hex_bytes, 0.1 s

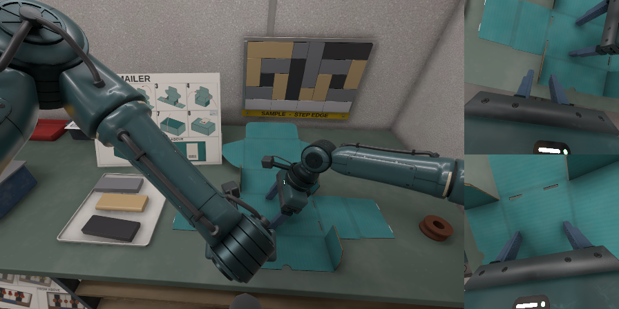R 106 493 371, -38 92 3, 6 0 100, 84. L 17 431 241, 2 86 50, 100 0 -4, 32. Base. Camera 1381, 0 63 78, 100 0 0

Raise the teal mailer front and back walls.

8008008008008008003DE7DE7FC871800800800B5C800800800
